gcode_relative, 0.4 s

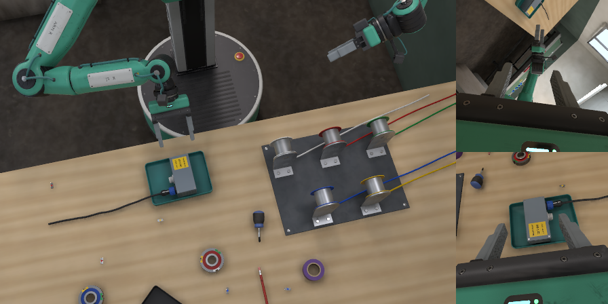R 543 -172 164, 76 -1 -66, 0 -100 1, 80. L 491 279 365, 6 -88 -48, 53 -38 76, 60. Base. Camera 1112 -187 1519, -34 10 -93, 25 97 2

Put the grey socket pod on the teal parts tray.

T1 G91 G1 X-20.0 Y-2.7 Z27.2
